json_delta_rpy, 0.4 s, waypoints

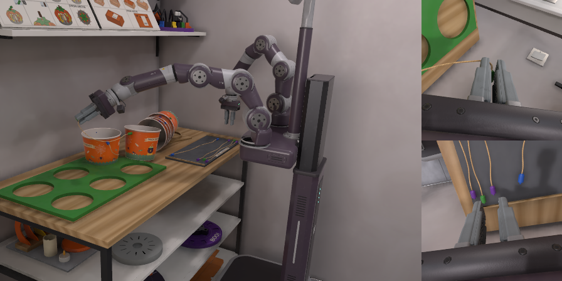R 344 -269 121, 0 0 -100, 100 -3 0, 22. L 620 573 267, 47 72 -51, 18 49 85, 10. Base. Camera -361 1661 628, 37 -88 -29, -91 -40 6

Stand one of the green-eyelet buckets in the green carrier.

{"right": {"position": {"x": 0.0, "y": -0.5, "z": -0.1}, "rotation": {"roll": -0.2, "pitch": 0.1, "yaw": 0.3}}, "left": {"position": {"x": 1.3, "y": -0.5, "z": -81.1}, "rotation": {"roll": -0.2, "pitch": -0.2, "yaw": -0.4}, "grip": 0.00}, "base": {"forward": 0.1, "left": -0.5, "turn_left": 0.0}}
